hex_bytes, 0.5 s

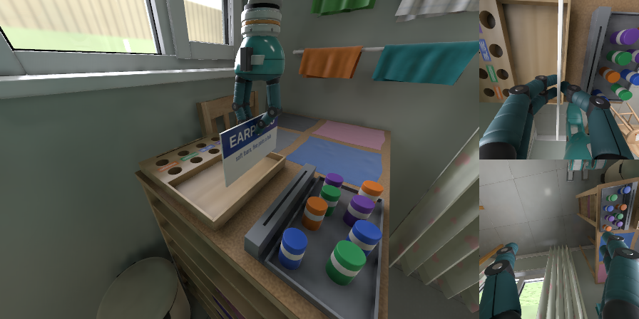R 418 -186 -60, 0 100 0, -70 0 72, 126, tips 0 -75 146, 12 74 147, -12 74 147. L 32 114 316, 0 100 -1, 77 0 -64, 0, tips 0 8 145, 12 -7 146, -12 -7 147. Base. Head 46 31. Camera 278, 0 52 85, 100 0 0

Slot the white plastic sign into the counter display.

8008008008008008000008008008008008008008008008007F1493807800800800FFF800800800800800800800800800800800800800800
